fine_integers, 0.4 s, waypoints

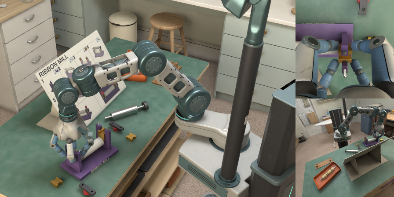R 356 512 92, 0 0 -100, 59 80 0, 45, tips 0 -32 157, 32 0 157, 0 32 157, -32 0 157. Base. Camera -579 1028 1090, 59 -55 -59, -67 -74 2
35647,51212,9232,9811,29837,-28,4507,0,-3188,15663,3179,0,15687,0,3219,15682,-3198,0,15666,0,0,0

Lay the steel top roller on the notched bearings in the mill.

36390,50543,14232,9797,29844,0,10066,0,-5998,15769,5957,0,15793,0,5985,15753,-5981,0,15772,14,2,2
